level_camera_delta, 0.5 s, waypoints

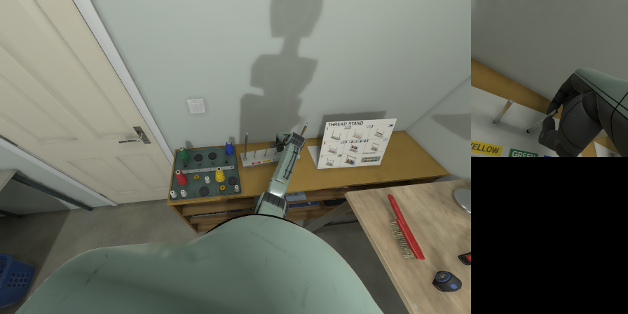R 271 771 645, 1 100 10, 6 -10 99, 0, tips 23 42 129, 25 64 130, 8 53 79, -13 51 70. Base. Head 24 54. Camera 865, 0 81 59, 100 0 0

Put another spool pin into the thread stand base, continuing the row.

R500507501t501503499i500497498m500500500r500500501 B500500500
